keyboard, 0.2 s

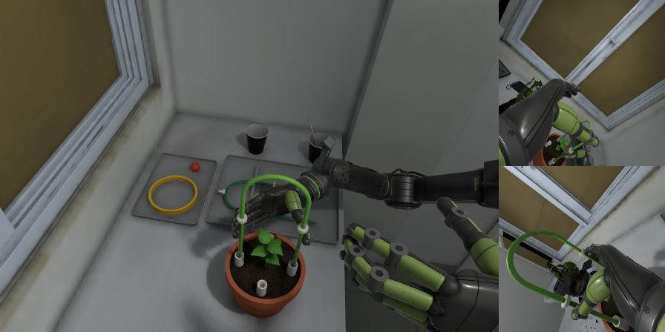R 63 539 390, -18 -2 -98, -98 5 18, 96, tips 1 -17 118, 24 112 119, 3 110 121, -15 113 116, -28 116 94. L 168 284 222, -40 10 91, 92 5 39, 96, tips 15 12 123, 21 -106 124, 4 -106 125, -13 -107 122, -28 -104 102. Base. Camera 781, 3 69 72, 100 -4 0

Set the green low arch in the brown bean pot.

R> f5 s1
